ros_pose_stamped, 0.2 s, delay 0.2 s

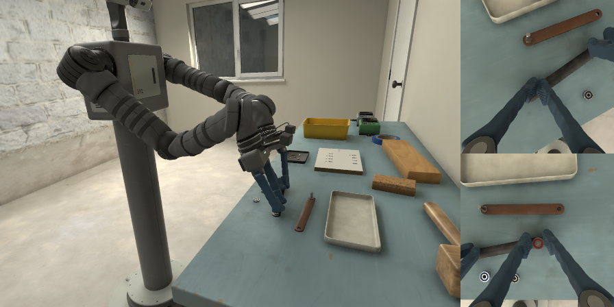R 674 -316 36, 41 0 -91, 0 -100 0, 21. L 669 -176 19, 34 -30 -89, -65 -76 0, 0. Camera 758 -929 382, -31 90 -32, 95 31 -5
right_pose: {position: {x: 0.6741, y: -0.3156, z: 0.0359}, orientation: {x: 0.978, y: 0.002, z: 0.208, w: 0.000}}
right_gripper: {position: 0.0206}
left_pose: {position: {x: 0.6688, y: -0.1760, z: 0.0194}, orientation: {x: 0.912, y: -0.337, z: 0.217, w: 0.083}}
left_gripper: {position: 0.0000}

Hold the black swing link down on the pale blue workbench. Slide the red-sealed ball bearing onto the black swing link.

right_pose: {position: {x: 0.6739, y: -0.3156, z: 0.0251}, orientation: {x: 0.978, y: 0.003, z: 0.208, w: 0.000}}
right_gripper: {position: 0.0142}
left_pose: {position: {x: 0.6687, y: -0.1757, z: 0.0153}, orientation: {x: 0.913, y: -0.337, z: 0.216, w: 0.083}}
left_gripper: {position: 0.0005}
